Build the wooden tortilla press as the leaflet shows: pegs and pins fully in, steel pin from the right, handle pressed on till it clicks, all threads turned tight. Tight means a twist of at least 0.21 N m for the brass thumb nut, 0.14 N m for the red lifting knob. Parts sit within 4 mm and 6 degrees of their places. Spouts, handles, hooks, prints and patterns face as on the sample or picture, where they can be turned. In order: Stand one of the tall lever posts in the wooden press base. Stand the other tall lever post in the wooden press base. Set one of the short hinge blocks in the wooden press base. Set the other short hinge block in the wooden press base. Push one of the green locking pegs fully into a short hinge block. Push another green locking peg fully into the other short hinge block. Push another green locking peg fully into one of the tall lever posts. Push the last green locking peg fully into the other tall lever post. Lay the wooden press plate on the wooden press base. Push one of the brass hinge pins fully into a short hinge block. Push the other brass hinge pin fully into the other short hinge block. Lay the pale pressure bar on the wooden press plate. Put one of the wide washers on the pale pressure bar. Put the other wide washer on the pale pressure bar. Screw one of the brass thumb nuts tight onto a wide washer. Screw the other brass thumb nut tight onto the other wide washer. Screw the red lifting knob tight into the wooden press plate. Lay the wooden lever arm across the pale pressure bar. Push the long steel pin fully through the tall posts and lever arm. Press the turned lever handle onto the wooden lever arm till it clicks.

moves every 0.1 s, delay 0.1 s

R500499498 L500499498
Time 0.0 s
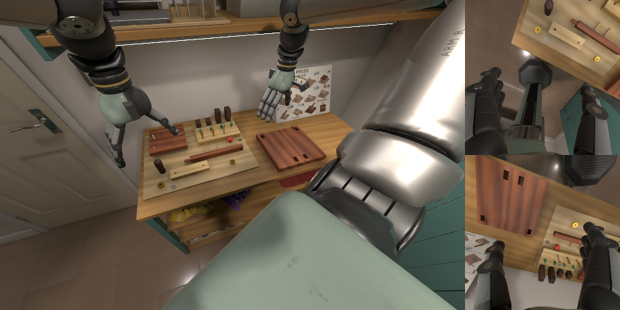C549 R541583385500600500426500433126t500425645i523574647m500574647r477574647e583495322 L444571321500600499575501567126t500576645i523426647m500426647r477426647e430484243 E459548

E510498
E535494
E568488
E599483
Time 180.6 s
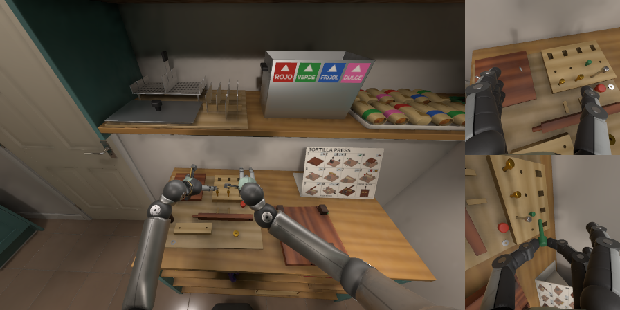C542 R516650365498570572511429569008t500487644i523577645m500513646r477578645e586629270 L463654371519572567595503469126t500576645i523426646m500426647r477426647e441640249 E500541

R519498478504517523500 L562499518493510503500e515485544
R519498478503516523500 L563500520498510502500e512484540
R519497478503516523500 L560501520502510501500e507484533
R519497478503516524500 L560502520506511500500
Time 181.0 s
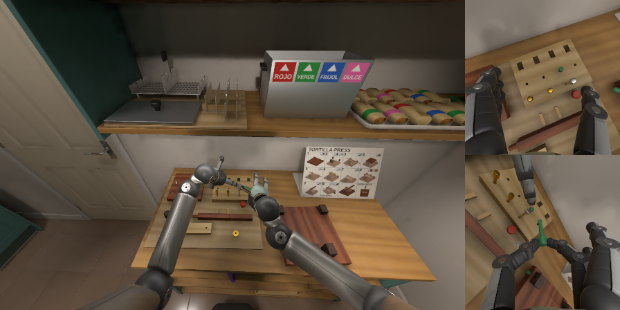C542 R524649356492565576551437559008t500487644i523577645m500513646r477578645e591633254 L490654379524579556589505455126t500576645i523426646m500426647r477426647e447634267 E500541

R519498477502515524500 L560502521507511500500
R519498478502514524500 L556502520506509501500
R519498479502514524500 L544500516504507500500
R517499481501513523500 L528500509502505499500
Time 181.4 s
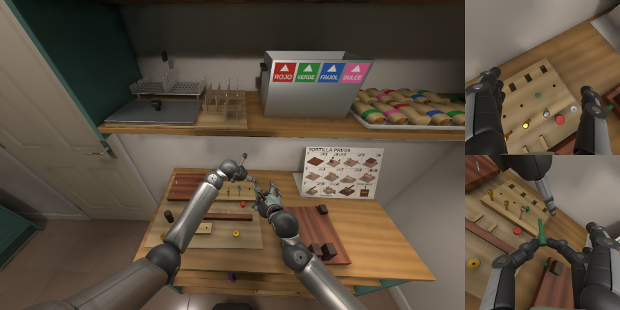C542 R533648347488559580581460542008t500487644i523577645m500513646r477578645e590636230 L517655389532576557581510442126t500576645i523426646m500426647r477426647e452626280 E500541

R512498485501509517500e507494473 L513499503501503499500
R507498489500506511500
R503499494500503505500
hold
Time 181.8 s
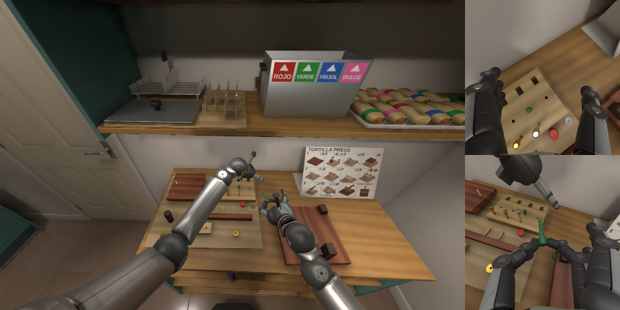C542 R538647341485554583594483529008t500487644i523577645m500513646r477578645e591634217 L524655392534575557578511438126t500576645i523426646m500426647r477426647e455623284 E500541

R499499500
R499499500500500500500
hold
hold
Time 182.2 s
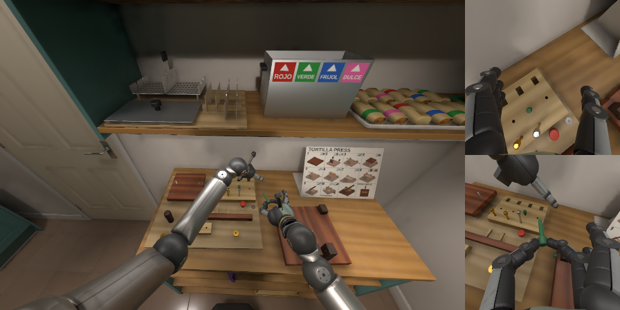C542 R539647341484554583595484528008t500487644i523577645m500513646r477578645e592634216 L524655392535575557578511438126t500576645i523426646m500426647r477426647e455623284 E500541

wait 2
R498499498 L498500499
R497500498 L497500499
hold
R498499499
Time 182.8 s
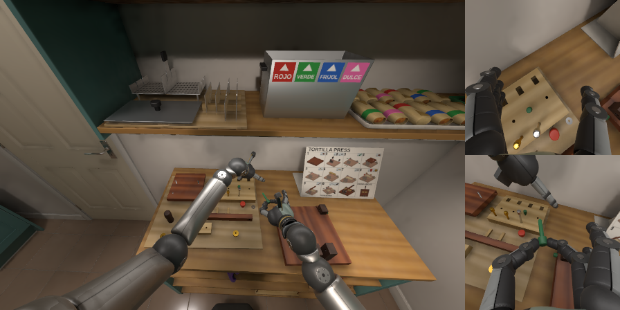C542 R539647341484554583595484528008t500487644i523577645m500513646r477578645e591634216 L524655392535575557578511438126t500576645i523426646m500426647r477426647e455623284 E500541

hold
hold
B497499498
B489496491
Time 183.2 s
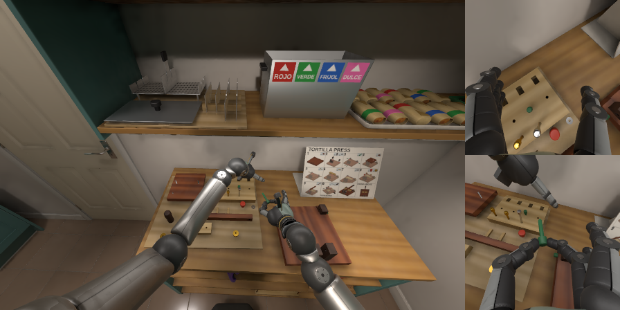C542 R538648341484554583595484528008t500487644i523577645m500513646r477578645e591634216 L524655392535575557578511438126t500576645i523426646m500426647r477426647e455623284 E500541

B476491481
B462487471
B451483464
B444481458
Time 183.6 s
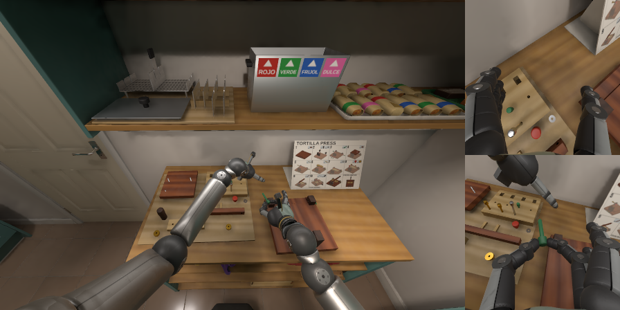C542 R539647339485555582595484528008t500487644i523577645m500513646r477578645e591633217 L524656390535575557578510438126t500576645i523426646m500426647r477426647e454623283 E500541

B442480456
B444482457
Rm500460473 B450483461
B457486466
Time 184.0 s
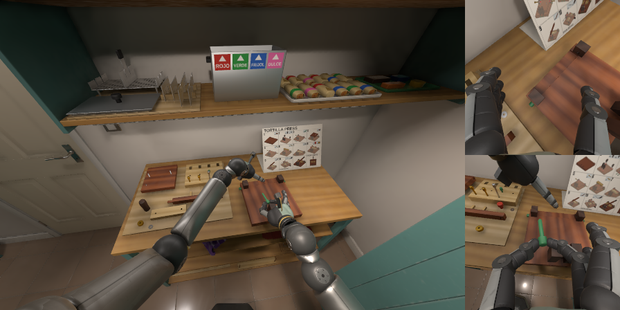C542 R538647341484554583595484528008t500487644i523577645m500513646r477578645e589634221 L523655392534575557578511438126t500576645i523426646m500426647r477426647e452623287 E500541

B469489475
B482494485
hold
hold
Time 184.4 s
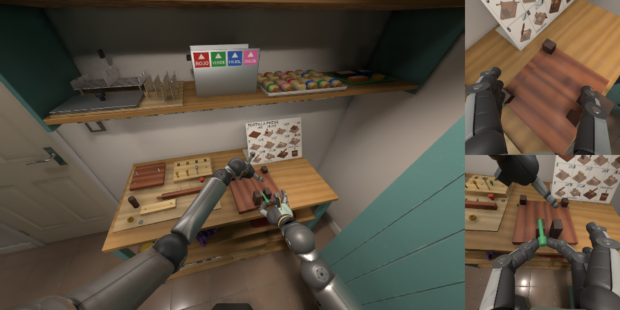C541 R538647342484554583595484528008t500487644i523577645m500513646r477578645e590634219 L523655393534574557578511439126t500576645i523426646m500426647r477426647e454623286 E500541

hold
hold
hold
hold
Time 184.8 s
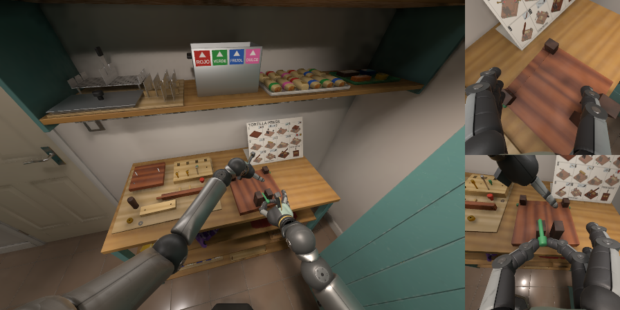C542 R538648340485554582595484528008t500487644i523577645m500513646r477578645e592634215 L524656392535575557578510438126t500576645i523426646m500426647r477426647e456623283 E500541

R500499497
hold
hold
hold
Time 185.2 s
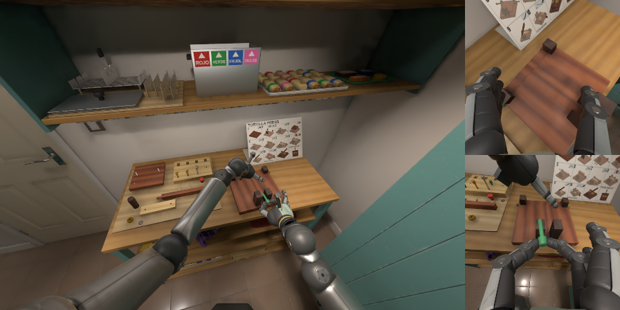C542 R538648341484554583595484528008t500487644i523577645m500513646r477578645e591634216 L523655392535575557578511438126t500576645i523426646m500426647r477426647e455623284 E500541

R499507498 L500507498
R500516497 L501516498
R500531498 L502529498
R500543499 L502536499
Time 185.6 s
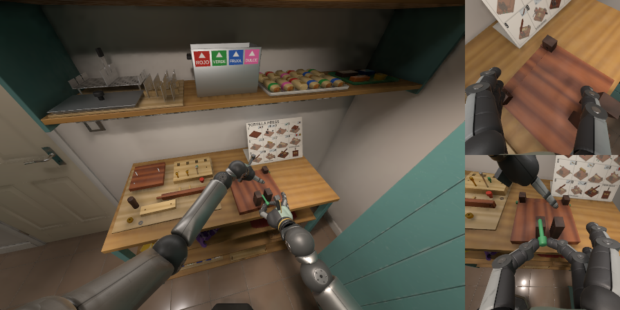C542 R539653341485554583595484528008t500487644i523577645m500513646r477578645e591634215 L524660392535575557578511438126t500576645i523426646m500426647r477426647e455623284 E500541

R500551499 L501533499500501500500
R500554499e495502500 L500522499
R500554499e495503503 L499510499
R500548499e493504505
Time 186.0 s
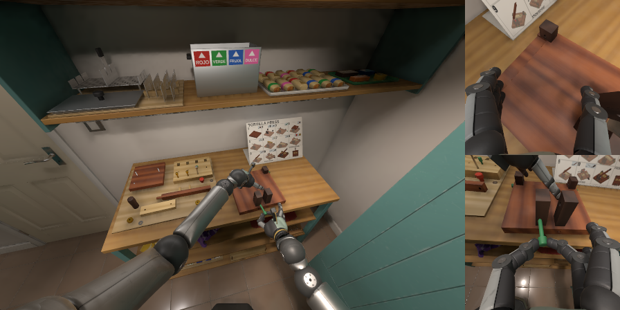C542 R539675341484554583595484528008t500487644i523577645m500513646r477578645e589634213 L525673392535575556578511438126t500576645i523426646m500426647r477426647e456623283 E500541

R499536498e493503505
R499522498
R499510499 L499499499
hold
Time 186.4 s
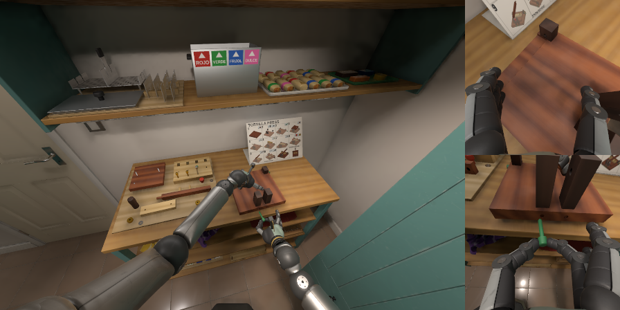C542 R539689341485554583595484528008t500487644i523577645m500513646r477578645e587635214 L525673392535575557578511438126t500576645i523426646m500426647r477426647e456623283 E500541

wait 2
R500499499
hold
R501499499 L500499498
hold
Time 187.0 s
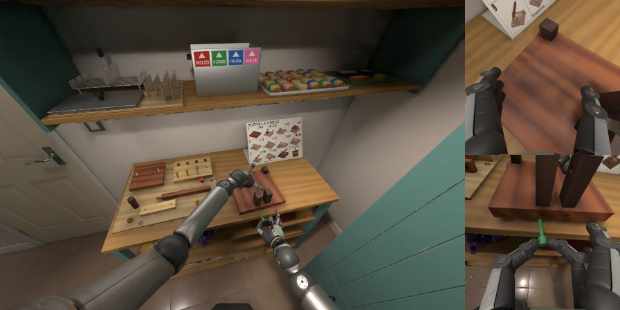C542 R539690341485554583595484528008t500487644i523577645m500513646r477578645e587635214 L525673392535575557578511438126t500576645i523426646m500426647r477426647e456623283 E500541

L500499499
hold
hold
R499500501499502502500 L499504498
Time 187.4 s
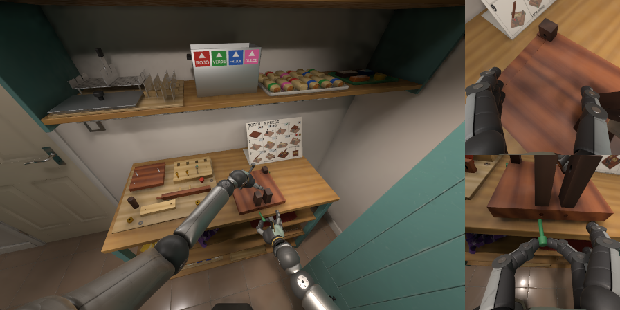C542 R540690341485554583595484528008t500487644i523577645m500513646r477578645e587635214 L525673392535575557578511438126t500576645i523426646m500426647r477426647e456623283 E500541

R498501503499504504500 L499510497
R497501504499504506500 L499515497
R497501505498505507500 L498516497
R497501505498505506500 L498512498
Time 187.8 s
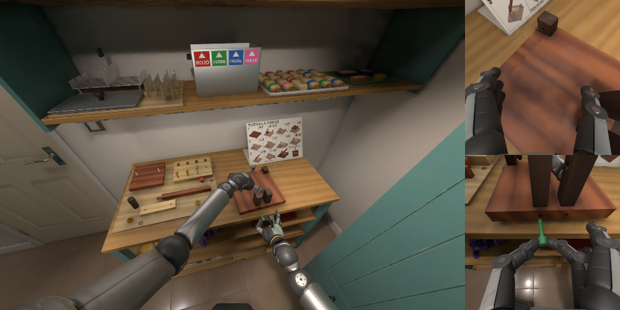C542 R539690342485555582597491524008t500487644i523577645m500513646r477578645e585636215 L525678391535575556577511438126t500576645i523426646m500426647r477426647e456623283 E500541

R497501504499504504500 L499508498
R498500502499502502500
hold
R500498499t500525487m500460472
